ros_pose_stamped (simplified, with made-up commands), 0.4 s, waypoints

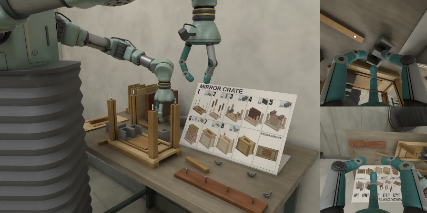R 597 -92 1160, 0 0 -100, -34 94 0, 41, tips 0 -28 146, 25 14 146, -25 14 147. L 495 346 895, 0 0 -100, 99 16 0, 40, tips 0 28 147, 24 -14 146, -25 -14 147. Base. Camera 492 -780 1261, -2 97 -26, 100 1 -1
right_pose: {position: {x: 0.5973, y: -0.0919, z: 1.1597}, orientation: {x: -0.173, y: 0.985, z: 0.001, w: 0.002}}
right_gripper: {position: 0.0407}
right_thumb: {thumb_x: 0.0000, thumb_y: -0.0284, thumb_z: 0.1464}
right_index: {index_x: 0.0245, index_y: 0.0143, index_z: 0.1464}
right_middle: {middle_x: -0.0245, middle_y: 0.0142, middle_z: 0.1469}
left_pose: {position: {x: 0.4948, y: 0.3459, z: 0.8951}, orientation: {x: 0.648, y: 0.762, z: 0.000, w: 0.001}}
left_gripper: {position: 0.0405}
left_thumb: {thumb_x: 0.0000, thumb_y: 0.0284, thumb_z: 0.1470}
left_index: {index_x: 0.0244, index_y: -0.0138, index_z: 0.1461}
left_middle: {middle_x: -0.0246, middle_y: -0.0139, middle_z: 0.1467}
base: {forward: 0.0000, left: 0.0000, turn_left: 0.000}

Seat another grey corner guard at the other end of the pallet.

right_pose: {position: {x: 0.5955, y: -0.0919, z: 1.1607}, orientation: {x: -0.173, y: 0.985, z: 0.000, w: 0.002}}
right_thumb: {thumb_x: 0.0000, thumb_y: -0.0285, thumb_z: 0.1464}
right_index: {index_x: 0.0246, index_y: 0.0144, index_z: 0.1463}
right_middle: {middle_x: -0.0248, middle_y: 0.0144, middle_z: 0.1470}
left_pose: {position: {x: 0.4936, y: 0.3462, z: 0.8958}, orientation: {x: 0.648, y: 0.762, z: 0.000, w: 0.002}}
left_gripper: {position: 0.0410}
left_index: {index_x: 0.0245, index_y: -0.0140, index_z: 0.1461}
left_middle: {middle_x: -0.0246, middle_y: -0.0138, middle_z: 0.1468}
base: {forward: 0.0022, left: 0.0010, turn_left: -0.024}
